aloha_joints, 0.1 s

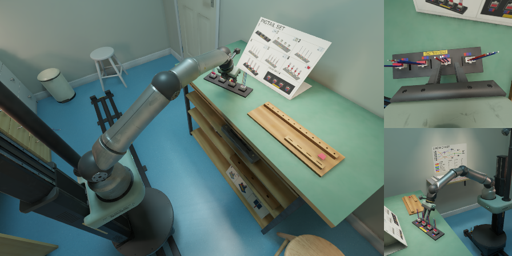R joints -1 55 28 55 -27 46 7, 803 191 68, 46 16 -87, 32 -95 0, 32. Torso joints 378. Base. Camera 224 -467 697, 26 58 -77, 87 -49 -8
[-0.013, 0.954, 0.492, 0.959, -0.472, 0.803, 0.126, 0.29, 0.378, 0.000, 0.000, 0.000]

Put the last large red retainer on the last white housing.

[0.087, 0.832, 0.480, 1.198, -0.464, 0.660, 0.145, 0.33, 0.378, 0.000, 0.000, 0.000]
